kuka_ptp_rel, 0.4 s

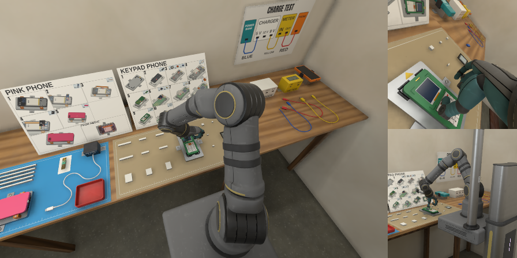R joints 22 38 40 113 113 -70 -31, 446 -16 38, 4 0 -100, 2 -100 0, 28, tips 13 11 91, 13 68 91, 6 37 62. Torso joints 528. Base. Camera 11 134 692, 59 -21 -78, -33 -94 0

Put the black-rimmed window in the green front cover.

PTP_REL {A1 10.53, A2 -7.82, A3 -7.41, A4 10.58, A5 -15.35, A6 17.17, A7 8.23}
GRIP(29.4)
